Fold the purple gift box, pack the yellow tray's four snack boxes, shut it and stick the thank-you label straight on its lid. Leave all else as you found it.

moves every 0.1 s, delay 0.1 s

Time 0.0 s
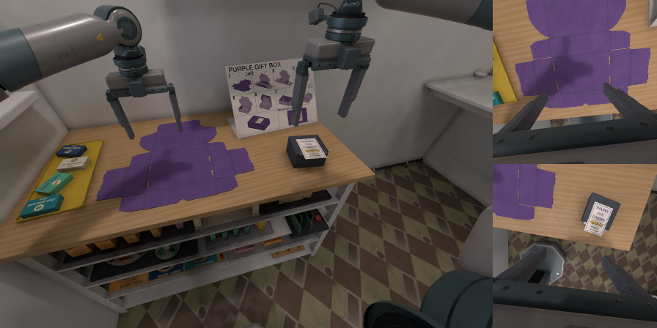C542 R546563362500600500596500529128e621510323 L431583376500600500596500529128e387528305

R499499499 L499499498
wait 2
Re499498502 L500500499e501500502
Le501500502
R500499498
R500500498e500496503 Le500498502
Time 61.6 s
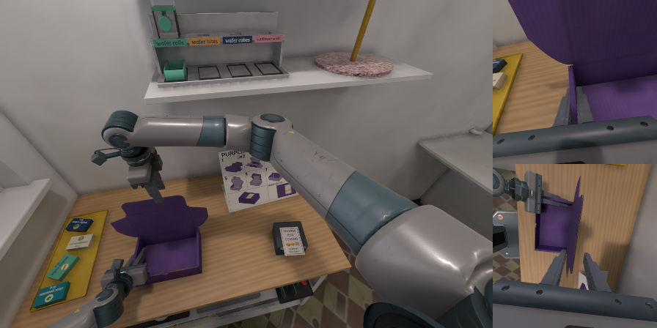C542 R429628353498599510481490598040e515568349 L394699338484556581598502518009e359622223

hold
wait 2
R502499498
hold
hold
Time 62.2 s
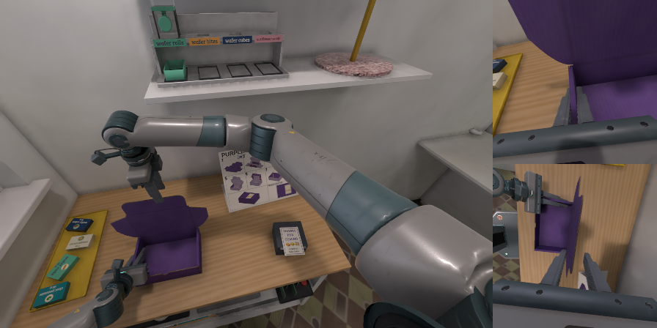C542 R429628352498599510481490598040e515568349 L394699338484556581598502518009e359622223

R501499499
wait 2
R502504497
R502511496
R502521496
R502527496
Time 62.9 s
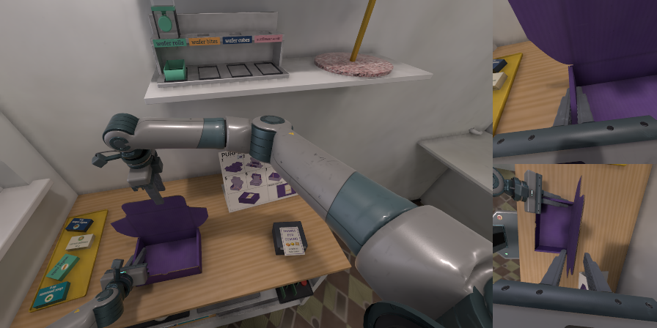C542 R429631352498599510481490598040e515570348 L394699338484556581598502518009e359622223

R502527497
R502522498
hold
R501505499
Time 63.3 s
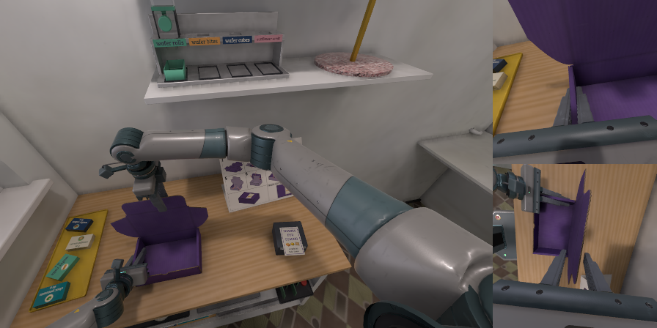C542 R429639351498599510481490598040e515575348 L394699338484556581598502518009e359622223

hold
hold
hold
R501499499500500500460
hold
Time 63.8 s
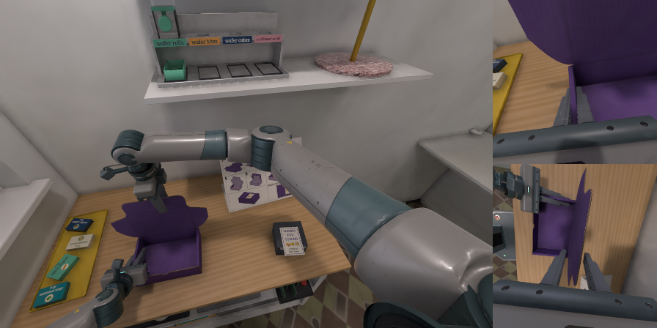C542 R429639351498599510481490598038e515575348 L394699338484556581598502518009e359622223

hold
hold
R501499501
R501500503
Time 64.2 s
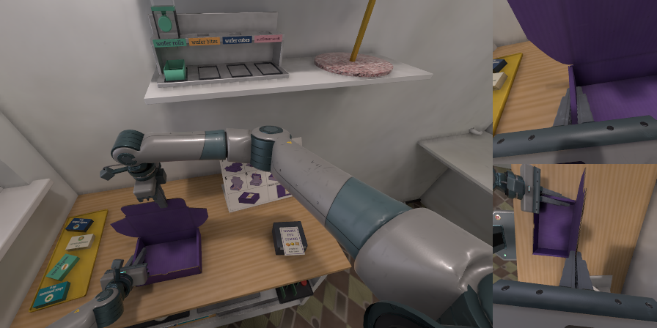C542 R429640351498599510481490598002e515575348 L394699338484556581598502518009e359622223

R501500505502499501500
R500502508512499503500
R500503511523500505500
R500506512532500507500
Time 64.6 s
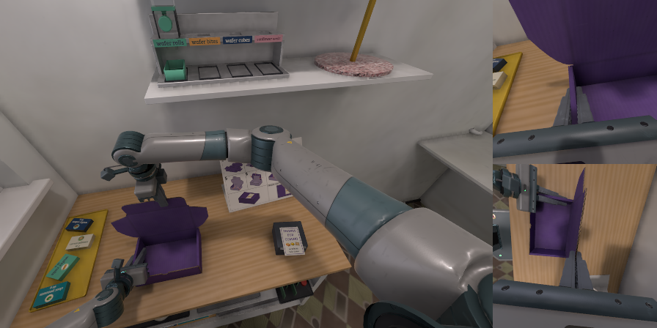C542 R429640353496598520481480596002e516575348 L394699338484557581598502519009e359622223

R500509513537500508500
R499512514540500508500e492507495
R499515514540500508500
R499517514538500508500
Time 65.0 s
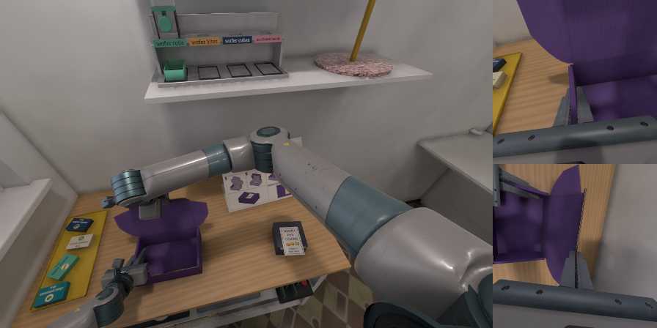C542 R428643358488579561485438577002e514577347 L394699338484557581598502518009e359622224

R499518513536500507500
R499518512531500506500
R499517510527500505500
R500514508521500504500
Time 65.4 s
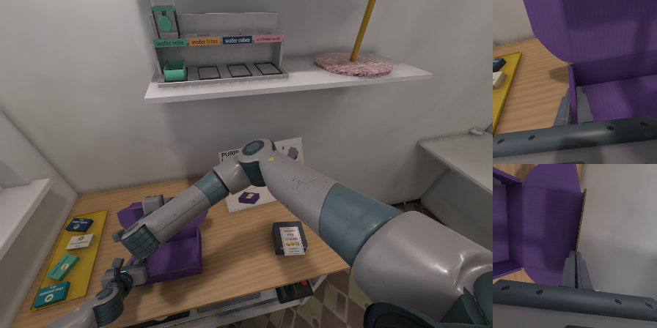C542 R427649362483548586491412547002e508585342 L394699338484557581598502518009e359622224

R500511506515500503500e488515488
R501507503509500502500
hold
hold
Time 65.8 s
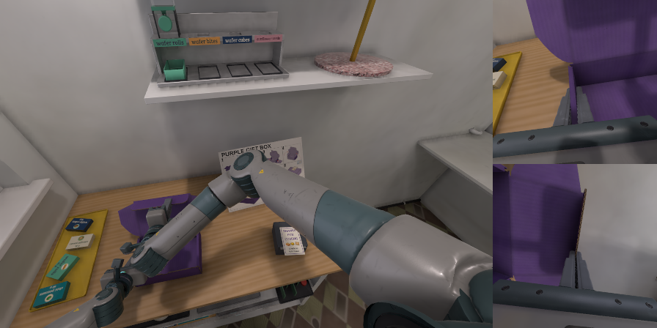C542 R427651364482534592494406534002e505589339 L394699338484557581598502518009e359622224

hold
hold
hold
hold
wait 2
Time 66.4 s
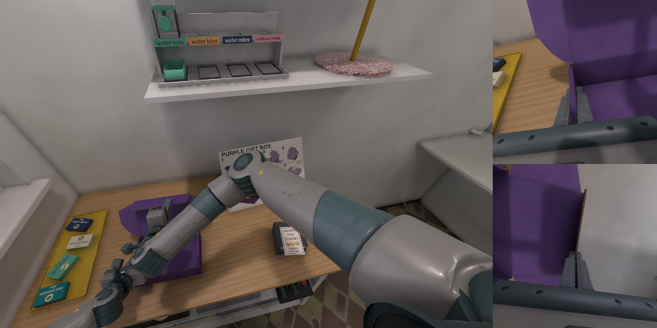C542 R427651364481534592494406533002e505589339 L394699338484556581598501518009e359622223

R503496494493500498532 L501500500503500502525
R504491487486500497500
R505485482481500496500
R505483480479500496500 L501499501
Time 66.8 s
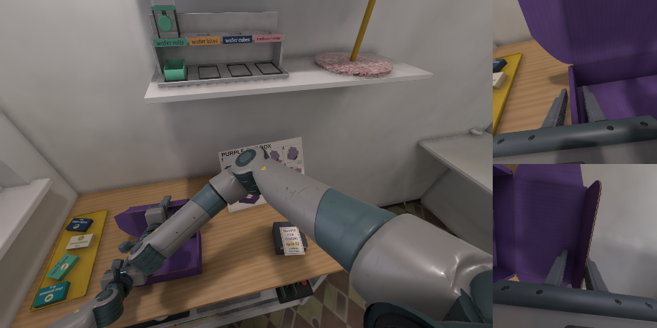C542 R427649361483546587491411545034e507586341 L394699338484556581598502518034e359622223

R505482479478500496500 L499494504504499500500
R507481476479501496500e509482510 L498488507505499499500
R514473465483505499500e504485506 L499482503498499498500
R524468455487510502500e496477504 L502478494489499497500
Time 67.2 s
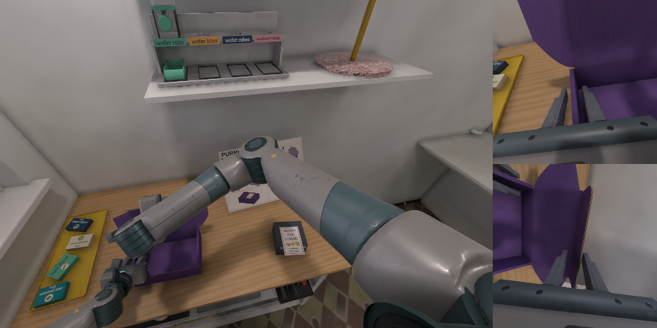C542 R430643352486566574489425565034e511580344 L394696339484555582598501519034e359621223

R532474459489516505500e496476504 L503472486479500495500
R536486472489521507500e501477506 L505470482473500494500
R538497484488524508500e507482507 L504467479469500494500
R542504490486529510500e516482511 L501462467467498493500
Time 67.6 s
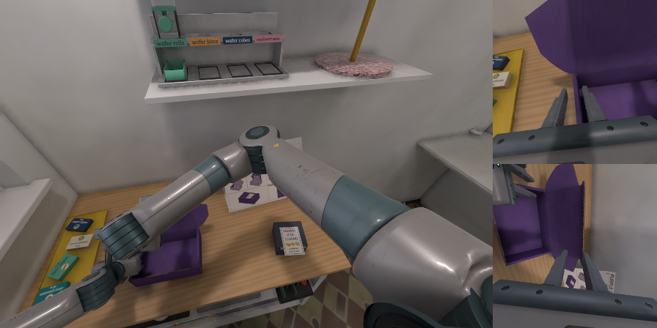C542 R440637342495575566508434575034e511573347 L394687335487575564598500520034e351608231

R545508491483533511500e523479514 L494456451467496492500
R541512486479535513500e528479515 L485456433474493493500
R530514478475533514500e529479514 L476460421483490494500
R504519465471528516500e524498509 L471465415490488496500
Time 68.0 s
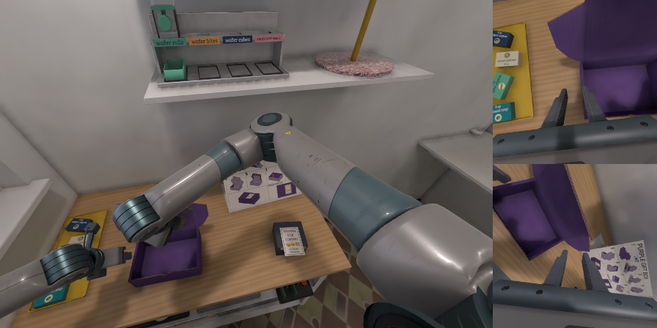C542 R453641337505588547546456577034e519566350 L389673315490592538596500527034e342591227

R478522455468521517500 L468468413493487496500
R463523454471514517500 L467469414494487497500
R463519462476509514500e506545493 L467469415494487497500
R474511476485505510500e504534494 L468469415494487497500
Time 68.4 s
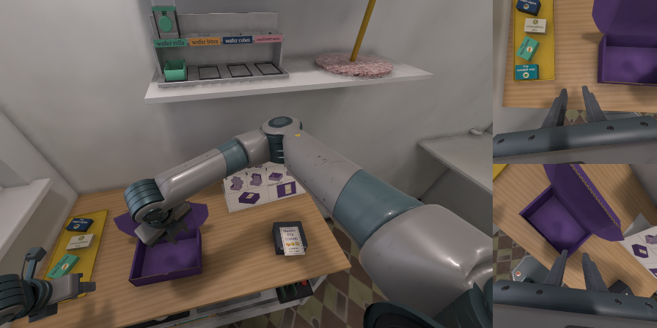C542 R444648323494599516567492574034e524575351 L378663287488595530591498541034e337572204

R488505488 L468468415494487497500
L468468414494486497500
L469468415494486497500
L468468415494487497500e536417436
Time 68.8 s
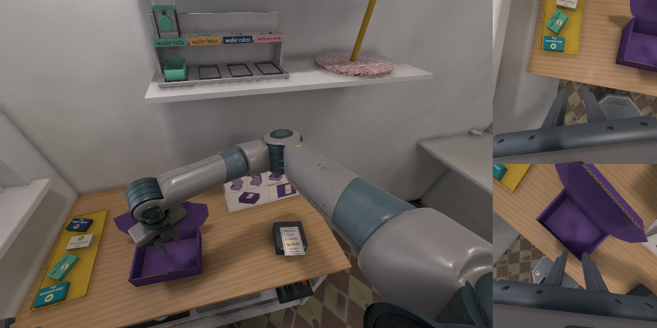C542 R441649320490599509568500573034e525580350 L366653259488597522584498555034e341544179

L469468416494487497500e544420441
L468468416494487497500
L469469418495487497500
L473472429495489497500
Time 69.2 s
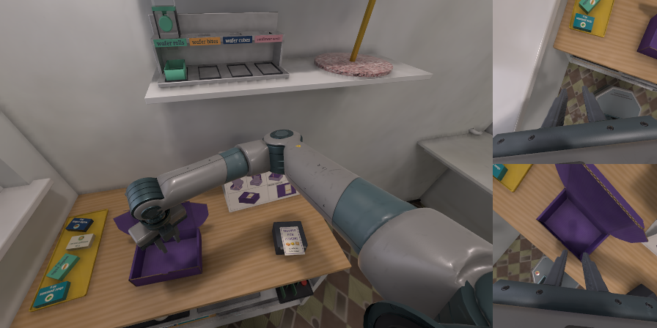C542 R441649321490599509568500573034e525580351 L355642231489598514574499567034e357516161

L479478444496491498500
L487486465
L494493483499497500500
L498497493
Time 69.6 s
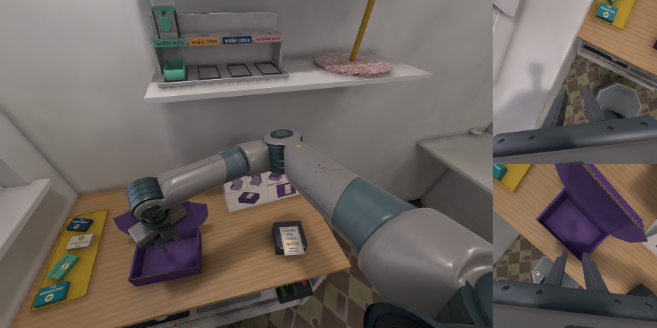C542 R441649321490599509568500573034e524580350 L349637216490599510569500572034e366503159

hold
hold
hold
R501499499
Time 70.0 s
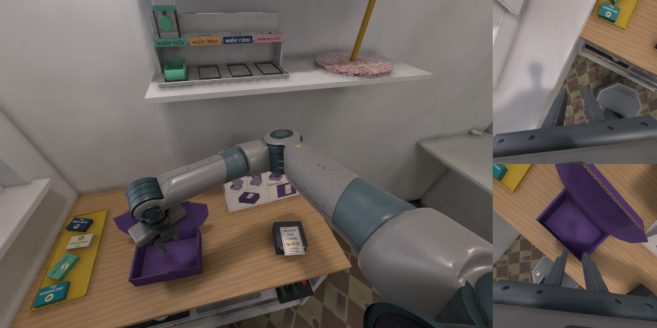C542 R441649321490599509568500573034e525580350 L349637216490599510569500573034e367502159

hold
L503499499
hold
hold
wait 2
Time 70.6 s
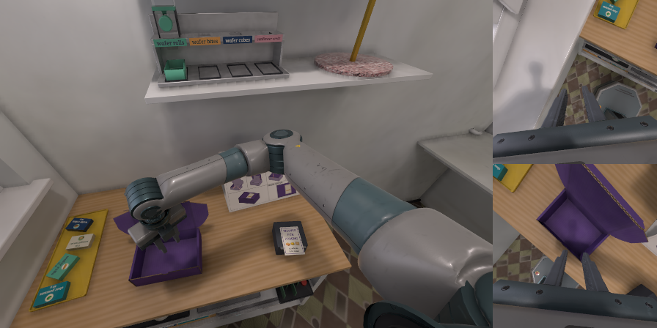C542 R440649321490599509568500573034e524580350 L349637216490599510568500573034e367502158

B499501494
B497504483
B496508470
B494512458
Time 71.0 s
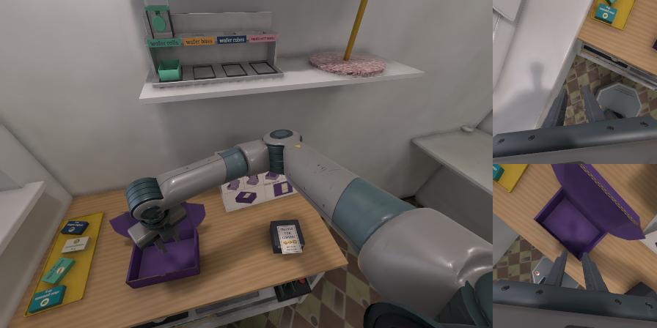C542 R440649321490599509568500573034e524580350 L349637216489599510569500573034e367502158

B493515447
B491517438
B491518432
B490520427
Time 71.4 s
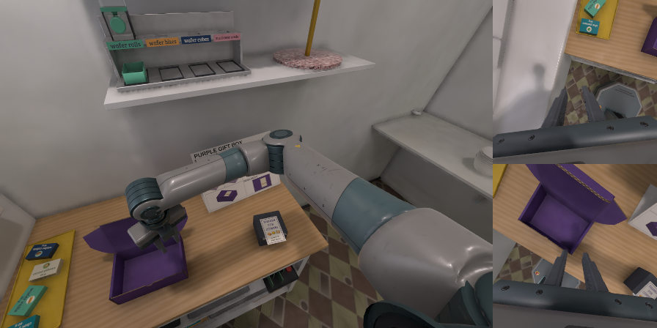C542 R440649321490599509568500573034e524580350 L349637216490599510569500573034e367502158

B490520425
B490520425
B491519428
B491518433
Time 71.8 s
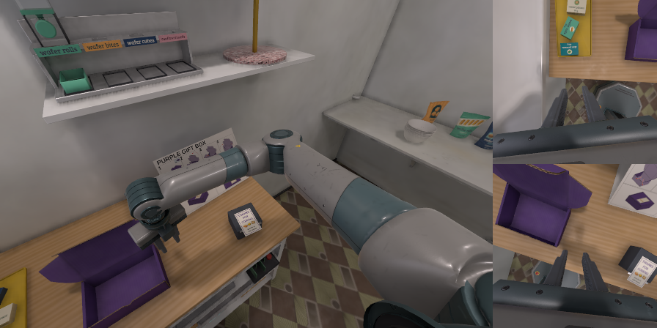C542 R440649321490599509568500573034e524580350 L349637216490599510569500573034e367502159

B492516441
B493514450
B495511461
B496507473
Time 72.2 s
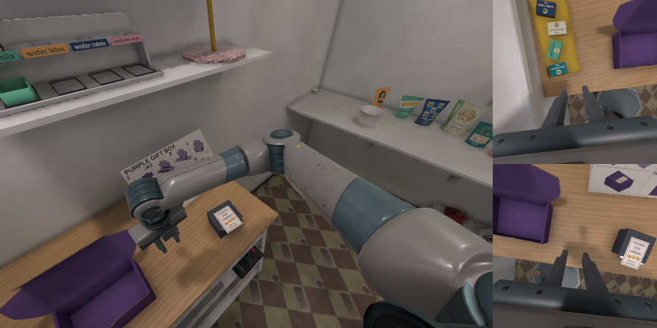C542 R441649321490599509568500573034e525580351 L349637216490599509569500573034e367502159

B498503486
hold
hold
L501499499500500500500
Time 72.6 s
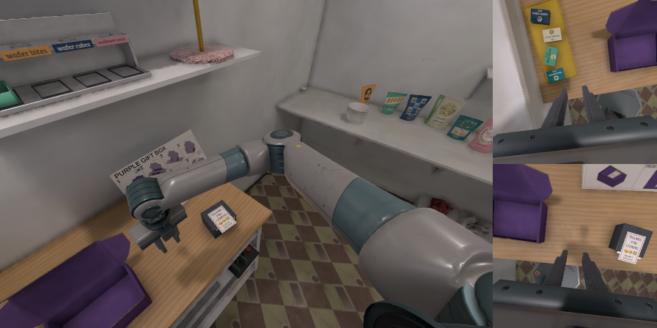C542 R441649321490599509568500573034e525580350 L349637216490599509568500573034e367502158

L501499499
hold
hold
hold
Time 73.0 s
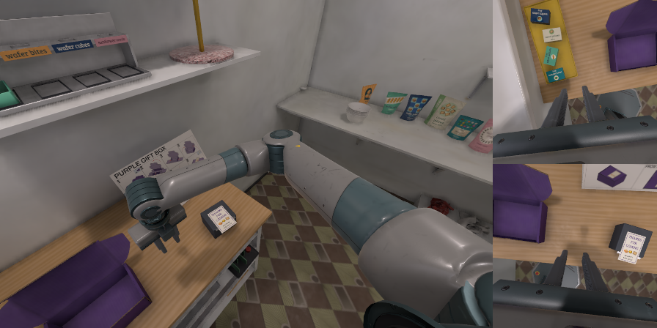C542 R440649321490599509568500573034e524580350 L349637216490599509569500573034e367502159

L501500500500499500540
L494507502500492502540
L484517504501484504540
L471530508501472507532
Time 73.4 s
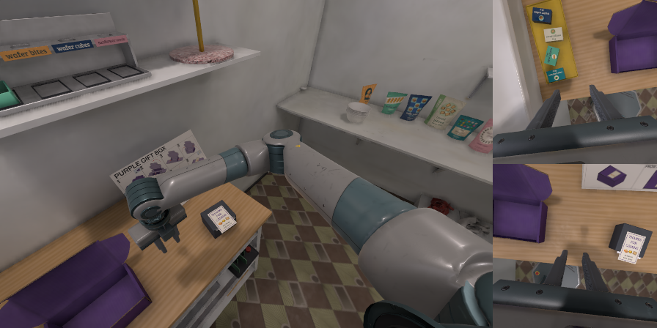C542 R440649321490599509568500573034e524580350 L347639216487599509563501578076e365506158

L461541511502463509500
L455547514502457511500
L453548514502455512500
L453548514502454512500
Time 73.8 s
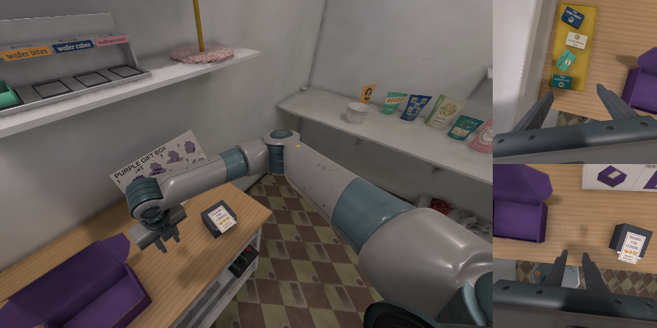C542 R440649321490599509568500573034e525580351 L333654221475597502521504598099e354527161

L452550512502454512500
L450554505502458511500
L448558496501463509500
L454552488501474507500
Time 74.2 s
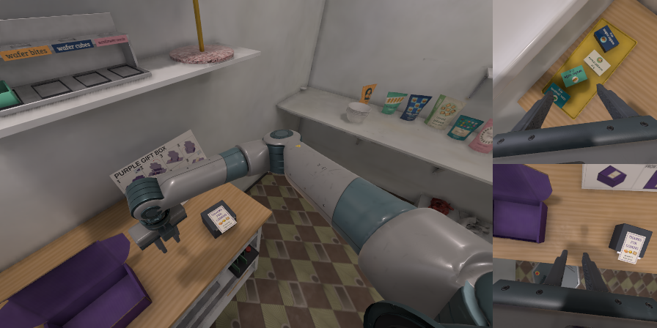C542 R441649321490599509568500573034e525580350 L316672223466593488471501596099e343546174

L464541485500484504500
L479523487
L491510492
hold
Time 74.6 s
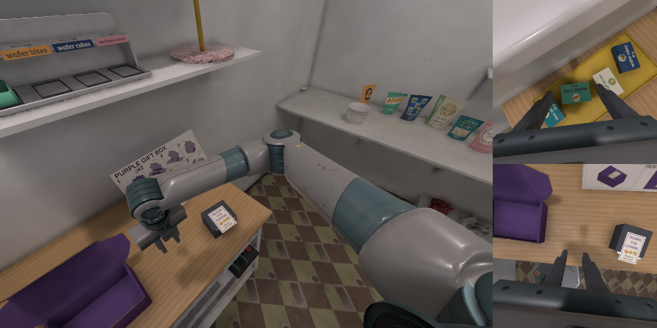C542 R441649320490599509568500573034e525580350 L307683219465592483458500591099e341552181

hold
hold
hold
L502513499501501499500
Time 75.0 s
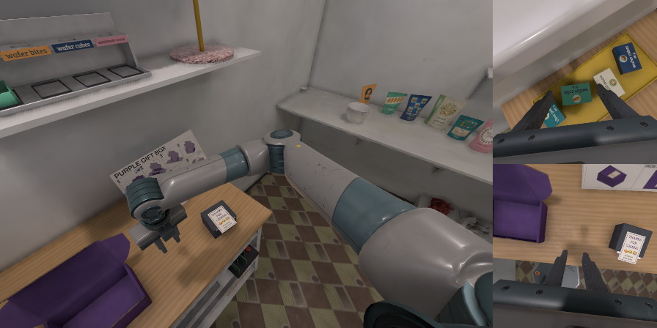C542 R441649321490599509568500573034e525580350 L306684219465592483458500591099e340552181

L503527499502501497500
L504538499503501496500
L503540500503500496500
L503533500502500497500
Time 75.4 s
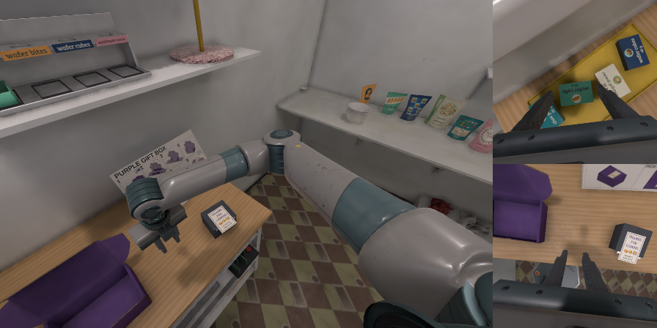C542 R441649321490599509568500573034e525580350 L307694219468594486459500591099e339558186

L502524500
L502513500
hold
hold
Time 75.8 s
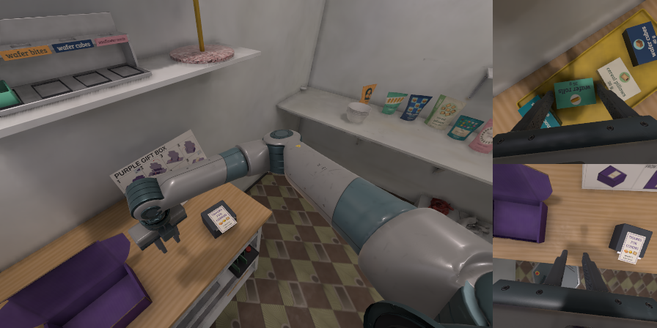C542 R441649320490599509568500573034e525580350 L307701219470594487459500591099e338562189

hold
hold
hold
L501498499
L500498499
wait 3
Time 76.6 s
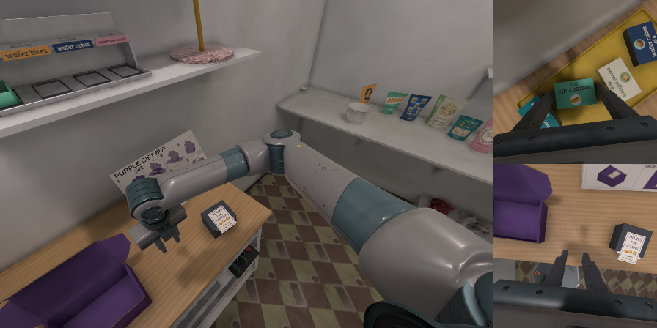C542 R441649320490599509568500573034e525580350 L307701219470594487459500591099e338562189

L501498499500500500497
hold
L502498500500500500497
L502499500
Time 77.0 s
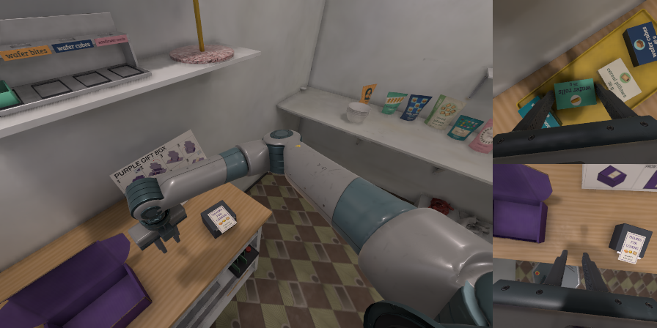C542 R441649320490599509568500573034e525580350 L307701219470594487459500591093e338562189

L502499500500500500497
hold
L501499499500500500497
hold
